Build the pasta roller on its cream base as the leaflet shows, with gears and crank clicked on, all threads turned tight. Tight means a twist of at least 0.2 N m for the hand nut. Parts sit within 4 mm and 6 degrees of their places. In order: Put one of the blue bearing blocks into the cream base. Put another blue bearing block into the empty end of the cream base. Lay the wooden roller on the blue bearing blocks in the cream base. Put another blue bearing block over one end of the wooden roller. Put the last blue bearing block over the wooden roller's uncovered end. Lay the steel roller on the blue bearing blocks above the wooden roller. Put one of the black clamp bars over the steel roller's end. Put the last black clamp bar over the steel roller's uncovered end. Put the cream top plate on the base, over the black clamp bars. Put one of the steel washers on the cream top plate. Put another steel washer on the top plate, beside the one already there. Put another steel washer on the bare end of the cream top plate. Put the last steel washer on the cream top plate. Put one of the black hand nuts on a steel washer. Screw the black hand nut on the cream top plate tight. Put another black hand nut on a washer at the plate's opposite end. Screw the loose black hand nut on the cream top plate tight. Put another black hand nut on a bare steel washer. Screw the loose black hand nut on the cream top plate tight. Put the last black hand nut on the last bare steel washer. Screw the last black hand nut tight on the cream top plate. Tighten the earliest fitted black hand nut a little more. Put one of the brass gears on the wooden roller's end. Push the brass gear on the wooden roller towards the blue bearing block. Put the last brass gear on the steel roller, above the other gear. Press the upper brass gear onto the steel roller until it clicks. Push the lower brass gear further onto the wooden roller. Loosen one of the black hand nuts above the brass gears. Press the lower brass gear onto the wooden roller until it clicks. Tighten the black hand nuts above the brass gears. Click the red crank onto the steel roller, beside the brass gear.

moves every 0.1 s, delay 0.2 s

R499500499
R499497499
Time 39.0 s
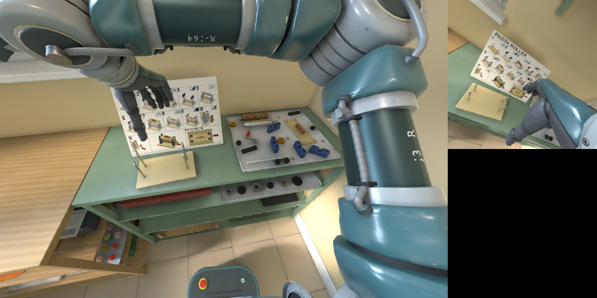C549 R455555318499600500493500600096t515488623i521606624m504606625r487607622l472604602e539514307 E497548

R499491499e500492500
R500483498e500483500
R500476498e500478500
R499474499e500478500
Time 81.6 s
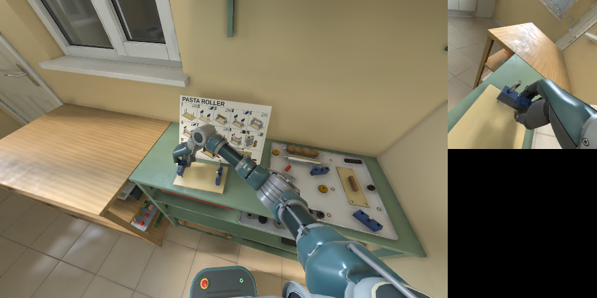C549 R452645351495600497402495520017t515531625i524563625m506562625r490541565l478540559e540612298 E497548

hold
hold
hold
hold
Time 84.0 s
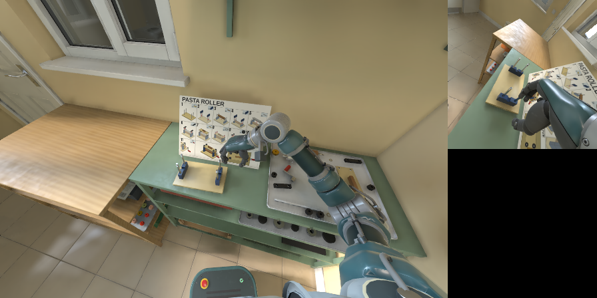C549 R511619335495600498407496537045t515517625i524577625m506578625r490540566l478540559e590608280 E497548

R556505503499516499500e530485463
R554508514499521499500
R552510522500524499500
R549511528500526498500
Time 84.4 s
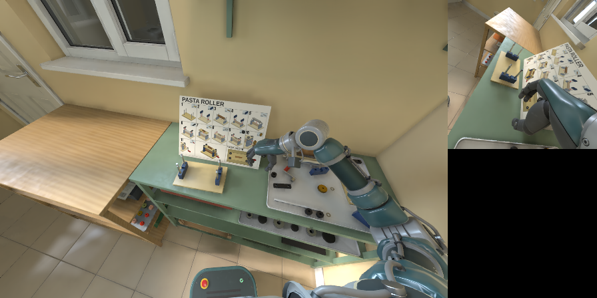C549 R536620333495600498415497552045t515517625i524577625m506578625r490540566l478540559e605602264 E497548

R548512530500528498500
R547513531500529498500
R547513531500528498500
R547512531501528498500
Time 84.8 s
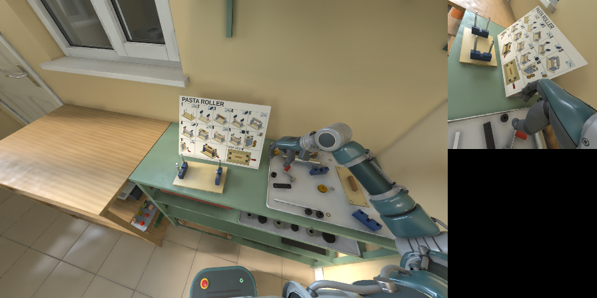C549 R558625345496600499441498580045t515517625i524577625m506578625r490540566l478540559e610599257 E497548

R548512532501529498500
R548511532500529498500
R546512531500528497500
R544511530500527497500
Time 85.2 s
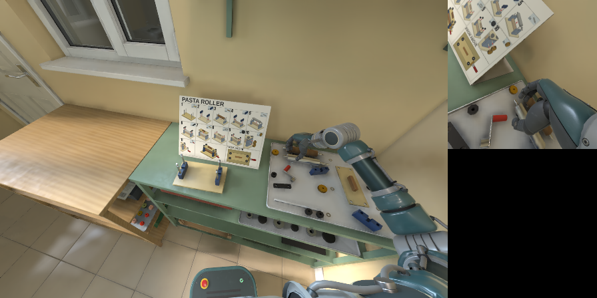C549 R579631359497600500479499598045t515517625i524577625m506578625r490540566l478540559e609600258 E497548

R540510527501525498500
R531507521501519498500
R521505515501513498500
R509501508500507499500
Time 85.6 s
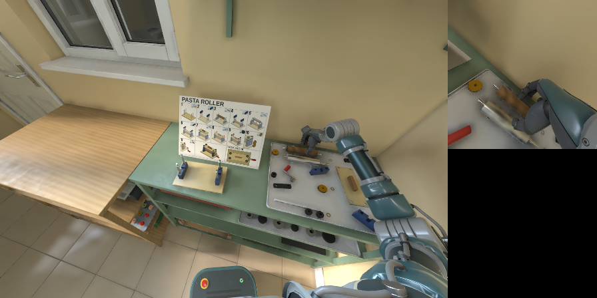C549 R599636371499600500518501598045t515517625i524577625m506578625r490540566l478540559e604602266 E497548

R502500502
hold
hold
hold
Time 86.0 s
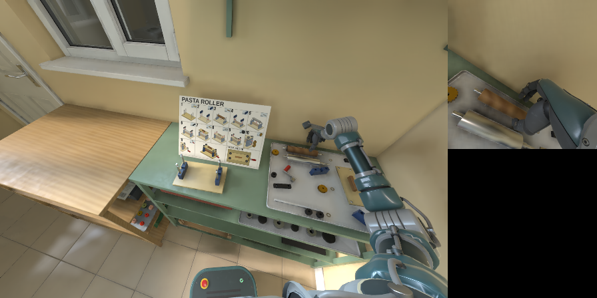C549 R605638375499600499530501595045t515517625i524577625m506578625r490540566l478540559e602602270 E497548

R498499499
hold
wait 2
R494506502506499498500t500501500i500498500m500498500
R488515504511498497500
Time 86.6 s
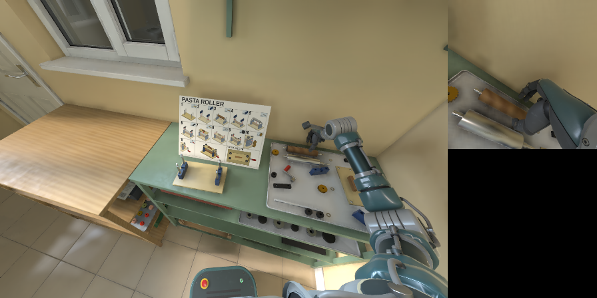C549 R605638376500600499530501595045t515517625i524577625m506578625r490540566l478540559e602602270 E497548

R486522504512497497500
R488525504511497497500t500504500i500498500m500497500
R493524502507498498500t500509500i500493500m500492500
R497520500t500512500i500488500m500488500
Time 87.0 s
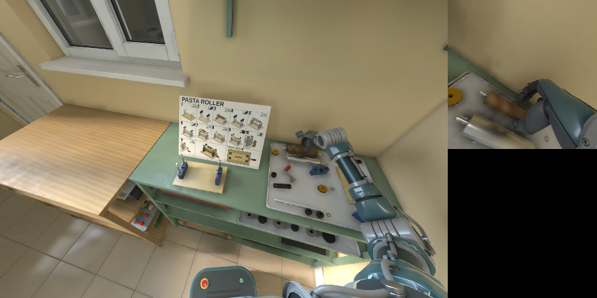C549 R601645378503599513527486595043t515518625i524575625m506576625r490540566l478540559e600607266 E497548

R499511499t501505499i500497500m500497499
Rt501511497i499498499m500498498r500501498l501500498
Rt502518495i499495498m500495497r500500497
Rt502518495i499493498m500493497l501500497
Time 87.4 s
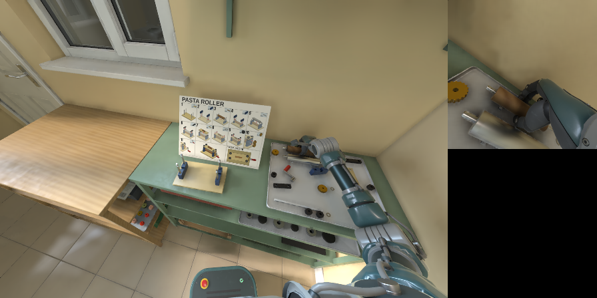C549 R600652379504598517526482595030t515523625i524569626m506569625r490540566l478540559e598611264 E497548

Rt502518495i499490498m500490497r500500497
Rr500500497l500500498
Rl500500498
Rt502519495r500500497l500500498
Rl500501498
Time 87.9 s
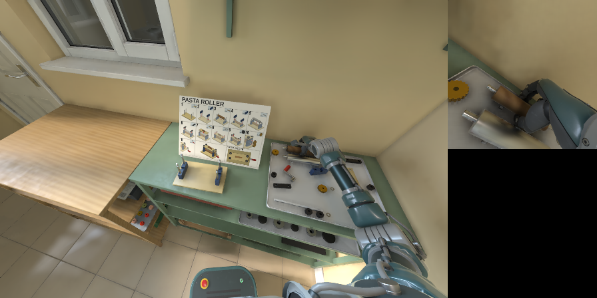C549 R600652379504598517526482595028t515525624i523568625m506568624r490540561l479540555e598611264 E497548

hold
R499498500r500501498l500501498
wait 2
Ri499492498m500492498r500501499l500501499
hold
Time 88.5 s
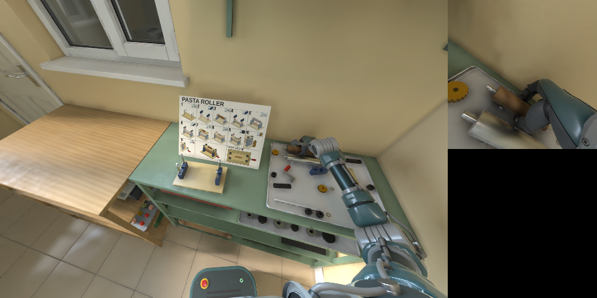C549 R600652379504598517526482595028t515525624i523568625m506568624r490541558l478541552e598611264 E497548

hold
R500487499t501519495r500501499
R498474497
R488463490502500499500
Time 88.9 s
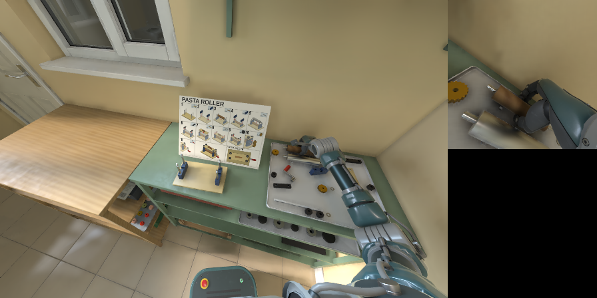C549 R600652379504598517526482595028t515525624i523568625m506568625r490541557l478542551e598611264 E497548

R476459480503499499500
R468459472505498499500
R464462469505498499500
R462464469505498499500
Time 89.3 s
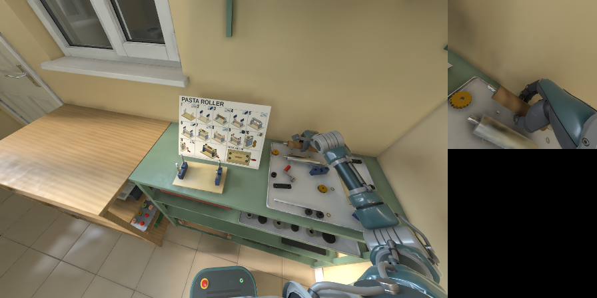C549 R595638375505598520525480595028t515525624i523568625m506568625r490542556l478542551e602608261 E497548

R462463469505498498500
R461465469505498498500
R458467470505498499500
R453474473505499500500
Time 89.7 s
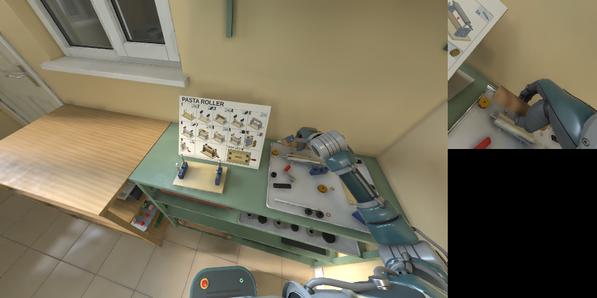C549 R580622362507596528522471593028t515525624i523568625m506568625r490542556l478542551e605608254 E497548

R448481478504499499500
R444490483502499499500
R442497488501499500500
R441503491501499500500
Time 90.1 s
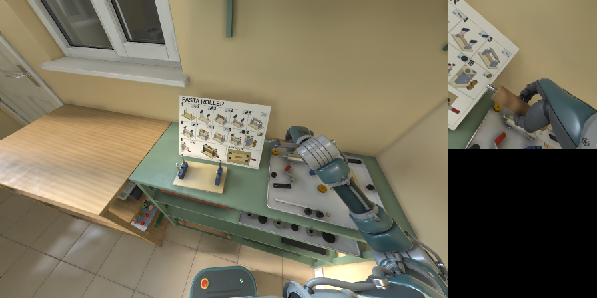C549 R561611352507593535520464591028t515525624i523568625m506568625r490542556l478542551e601611256 E497548

R441505493e461519527
R441506494501500500500e459517525
R442507494e456516522
R442507493e455514519
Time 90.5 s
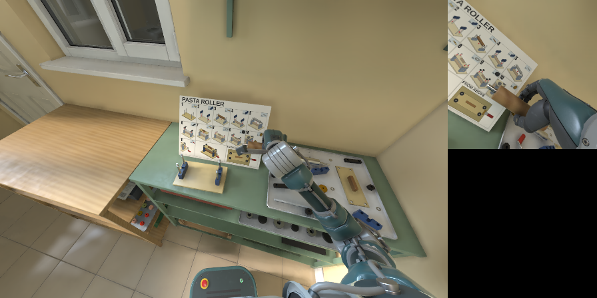C549 R536612347508593536519463591028t515525624i523568625m506568625r490542556l478542551e586620267 E497548

R441507493501499500500e454511518
R441507493e454509515
R442507494e453506513
R442506494501500500500e453503511
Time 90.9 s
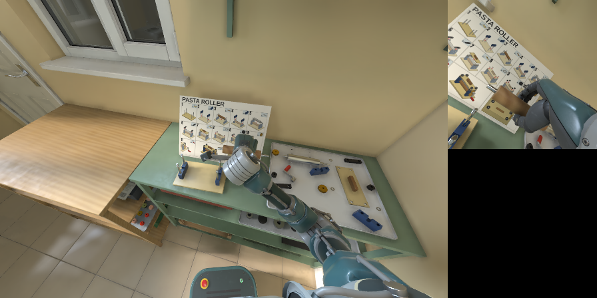C549 R512615345507592537519462591028t515525624i523568625m506568625r490542556l478542551e566626275 E497548

R442507493e453502508
R443511493e456501504
R448518494501499500500e462501499
R466530496e482505491
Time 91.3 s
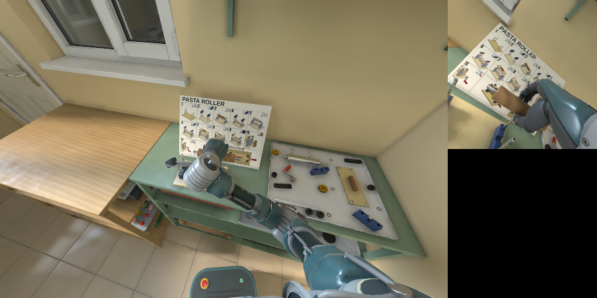C549 R487618342508592538518461590028t515525624i523568625m506568625r490542556l478542551e546628280 E497548

R485541498e499509486
R496538499500500501500e507508487
R500527499
R500513499
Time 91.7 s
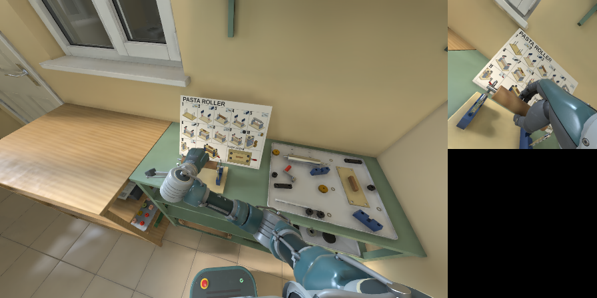C549 R472631341508592539518460590028t515525624i523568625m506568625r490542556l478542551e537630277 E497548

hold
hold
hold
hold
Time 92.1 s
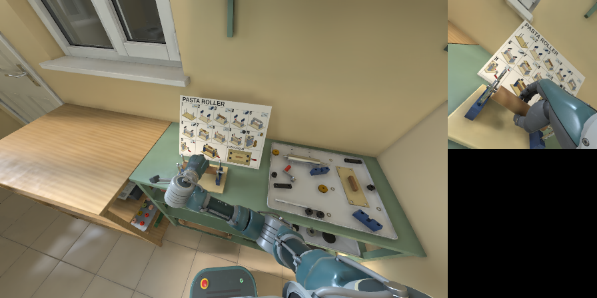C549 R471638341507592539518461590028t515525624i523568625m506568625r490542556l478542551e539632274 E497548

hold
Rt501518495i500492497m499491496r499501499
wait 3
R499501499500501499500
R498503499500502497500
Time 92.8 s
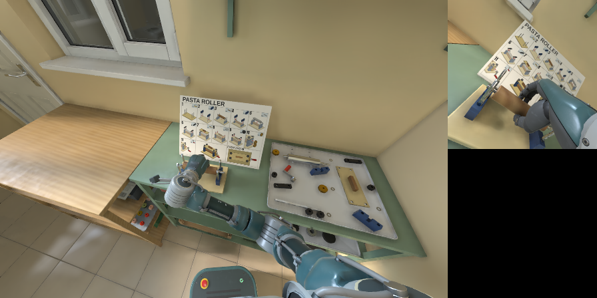C549 R471638341507592539518461590028t515525624i524568624m506568625r489543556l478542551e539632274 E497548

R498504499499502496500
R499504499
R499505499
R500506499
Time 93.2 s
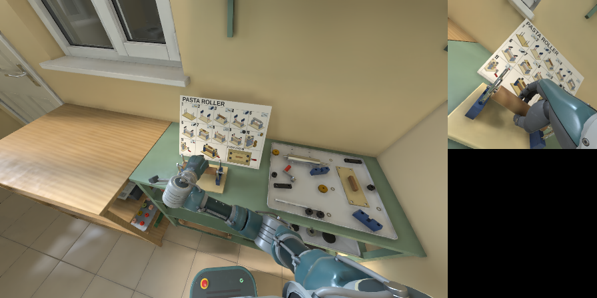C549 R471640341511592538519461590028t515525624i524568624m506568625r489543556l478542551e537632274 E497548

R500505499
R500505499
R499505499
R499505499
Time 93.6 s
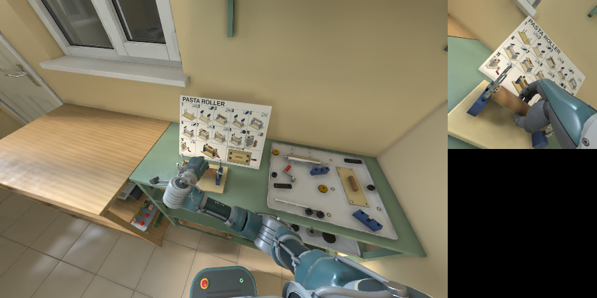C549 R471642341512592538518461590028t515525624i524568624m506568625r489543556l478542551e537632274 E497548

R499505499
R499505499
R499504499
R499499499
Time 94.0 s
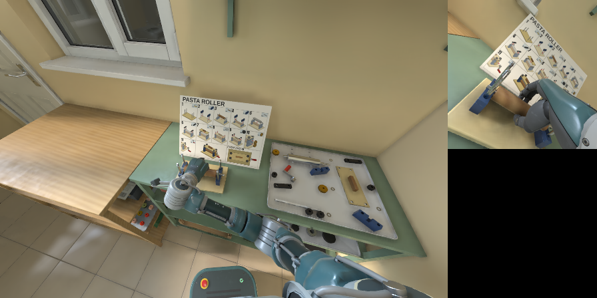C549 R471645341512592538518461590028t514525624i524568624m506568624r489543556l478542551e537632273 E497548

hold
hold
R500499499
hold
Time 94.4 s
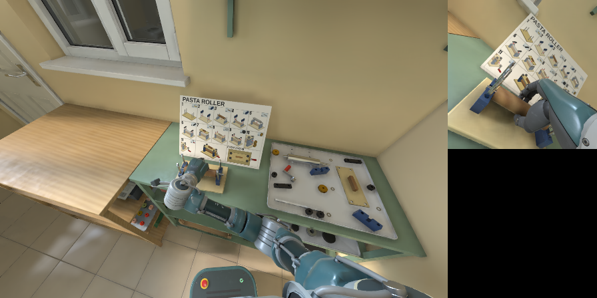C549 R471645341512592537518461590028t514526624i524568624m506569624r489543556l478542551e537633273 E497548

hold
Rt502516496i499492499m500492498
Rt501507498i500497499m500496499
Rt500499500i500501500m499500500
Rm500501500
Rt500499500i500502500m500502500
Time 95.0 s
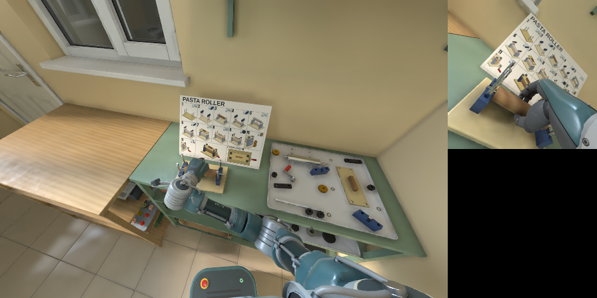C549 R471645341512592538518461590028t514525624i524568625m506569625r489543556l478542551e537633273 E497548

Rt500498500i500502500m500502500
R499500499t500497500i500504500m500504500
Rt500494500i500505500m500504500r500498504l501498503
Rt501495500r500499504l500499503
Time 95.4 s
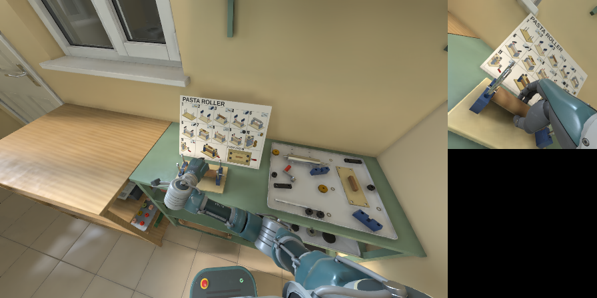C549 R471645341512592538518461590033t514523624i524571625m506571625r489543556l478542551e537633273 E497548

Rm500502500r500498507l501498505
Rl500499503
R500491499r500500504
R500478499r500500502l500500502
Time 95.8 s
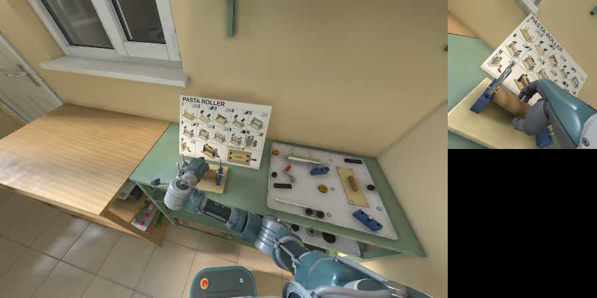C549 R471645341512592538518461590043t515518624i524576625m506575625r490541560l478540555e537633273 E497548

R501463499r500500502
R505453499t500501500i499500500m501499500r500499502l501500503e495490516
R518453499498498500500t500505500i499496500m501496500e506490517
R535461500497497500500e521493512
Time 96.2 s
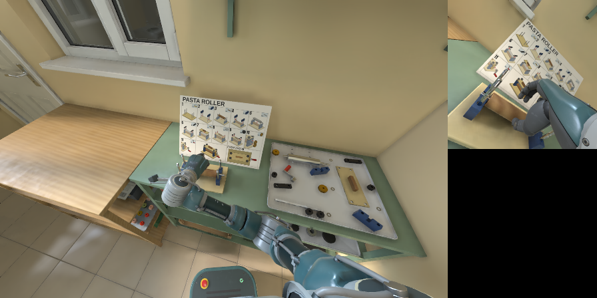C549 R471636341512592538519461590043t515517624i524576625m506576625r490541564l478540558e536631275 E497548

R550474500495497501500m500496500e535497504
R557484500495497501500t500501500i500501501m499500500e544498498
R558490500495496500500t500506499i500499500m499497499r500501499l500500499
R558492501494496500500t500501500i500498500m500499500r500501500l500499500
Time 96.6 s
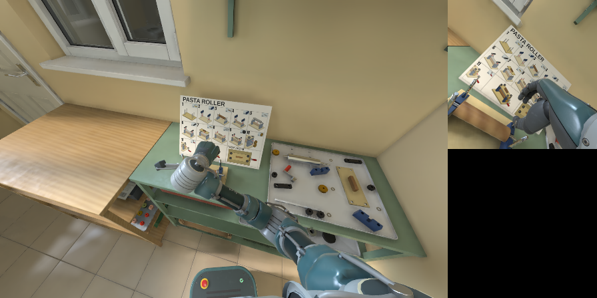C549 R485620341509594534516465592035t515522624i523572625m507572625r490540566l479539560e544628280 E497548

R557493501494496501500t500505500m500497500
R557493501494496500500t500498501i500501501m500501501r500500501l501500500
R558493501495496500500i500500501e549488484
R558492502495496500500e549485483
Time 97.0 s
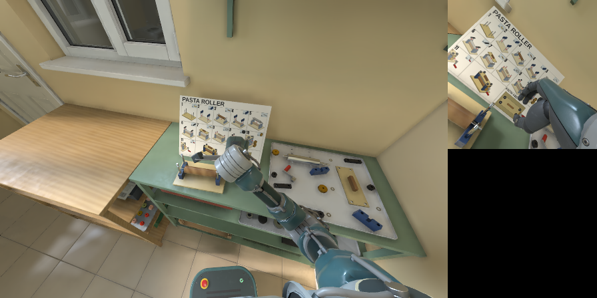C549 R510616342506596527510473596031t515525624i523571625m506570625r490541566l478539560e564627276 E497548

R557493501494496501500i500499500
R557493501494496501500
R557493501494496500500
R557493501494496500500
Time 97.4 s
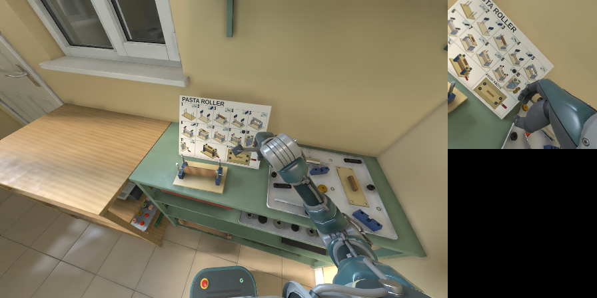C549 R536613343504598519504481598033t515523625i523571626m506571625r490540566l479539559e583621268 E497548

R557495501495496501500
R558497502495497501500
R557503501495497500500
R556510501496497500500e514492478
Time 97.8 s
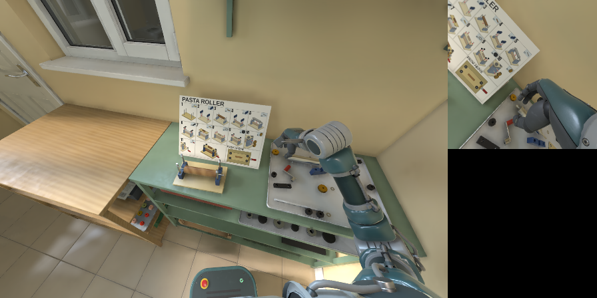C549 R561611344502599511498489599033t515523625i523571626m506571625r490540566l479539559e598614259 E497548

R554517501497497500500e508497479
R553522502497498500500
R551525501498499500500
R551527501498499500500
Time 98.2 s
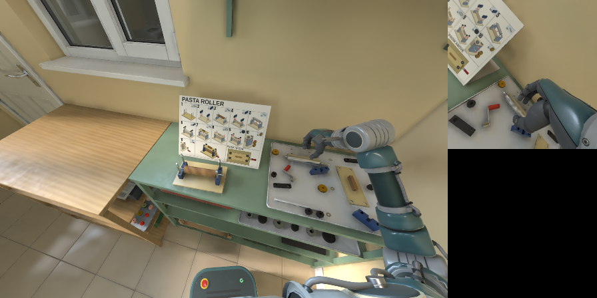C549 R586615345500600505494495600033t515523625i523571626m506571625r490540566l479539559e605609250 E497548

R549526501498499500500
R546524501499499500500
R537520500499499500500
R526514500
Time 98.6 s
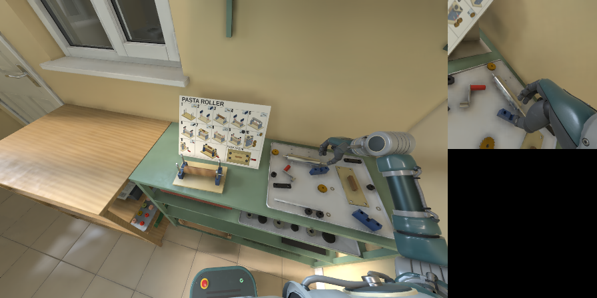C549 R608626346500600502492498600033t515523625i523571626m506571625r490540566l479539559e607608245 E497548

R514507500
hold
hold
hold
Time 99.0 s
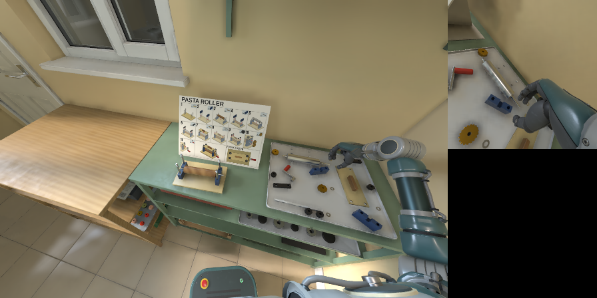C549 R621633346499600500491500600033t515523625i523571626m506571625r490540566l479539559e607607246 E497548

hold
hold
hold
R491499497500499495500
R483499496501499489500
